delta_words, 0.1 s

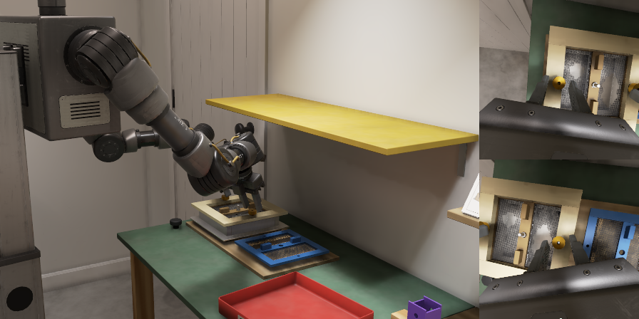R 39 584 1755, 26 91 34, 79 0 -61, 40. L -51 583 1911, 36 92 16, 39 0 -92, 40. Base. Camera 1456, 0 24 97, 100 0 0

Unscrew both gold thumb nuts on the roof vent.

R right 1 down 4 away 2 tipnear 7 cw 6 tipleft 5 L right 2 down 5 tipnear 4 tipleft 10 B500500500
